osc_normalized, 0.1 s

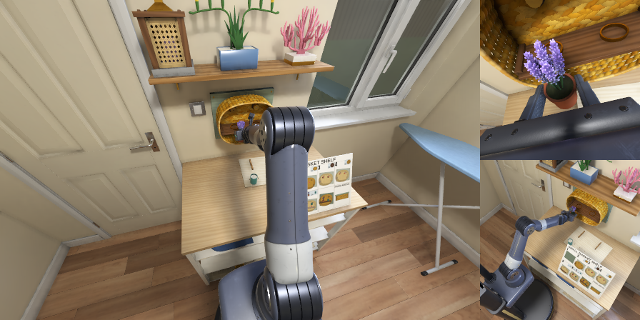R 741 -59 316, 84 4 -53, 4 -100 -1, 50. Base. Head -14 43. Camera 22 133 810, 71 -18 -68, -25 -97 0

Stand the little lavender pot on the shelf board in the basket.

[0.036, 0.081, 0.062, -0.005, -0.022, 0.116, 0.13, 0.000, 0.000, 0.000, 0.000, 0.000]
